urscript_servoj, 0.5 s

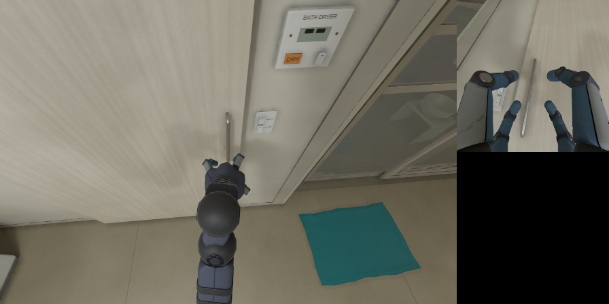R joints -8 26 122 1 -106 -59, 512 73 1007, 66 10 -74, 26 90 35, 70, tips 0 -43 147, 43 0 146, 0 43 146, -43 0 146. Torso joints 590. Base. Camera 268 15 1506, 53 12 -84, 22 -98 0
servoj([-0.1434, 0.4458, 2.1374, 0.0152, -1.8497, -1.0366])
rq_move(137)
set_thumb([0.000, -0.043, 0.147])
set_index([0.043, 0.000, 0.146])
set_middle([0.000, 0.043, 0.146])
set_ring([-0.043, 0.000, 0.146])
set_torso([0.590])
set_base([0.000, 0.000, 0.0000])

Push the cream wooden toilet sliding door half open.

servoj([-0.1434, 0.4453, 2.1380, 0.0037, -1.8494, -1.0263])
set_base([0.002, -0.002, -0.0105])
